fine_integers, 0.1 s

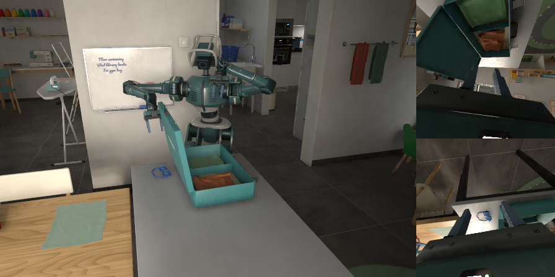R 442 -237 934, 35 25 -90, -56 83 0, 70. L 457 149 1170, 71 -1 -71, 1 100 0, 34. Base. Camera 2085 408 1550, -92 -18 -36, -19 98 0
44220,-23663,93389,-7953,25923,1860,6953,45715,14879,117019,126,23581,-79,3387,0,0,0

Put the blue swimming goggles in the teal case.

44227,-23632,93395,-7954,25920,1854,6953,45702,14936,117019,120,23585,-82,3387,706,-2330,345
